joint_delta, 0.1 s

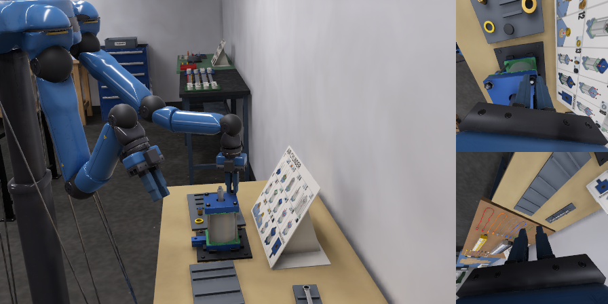R joints 40 4 140 0 -113 -1, 382 -470 332, 39 -33 -86, 64 77 -1, 19. L joints -34 49 43 0 -92 -74, 592 -126 189, 0 0 -100, 96 -29 0, 12. Torso joints 845. Base. Camera 504 -1656 843, 5 95 -32, 100 -6 -3

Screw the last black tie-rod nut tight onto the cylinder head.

R499500500499500501500 L501502495499502239496 B500500500
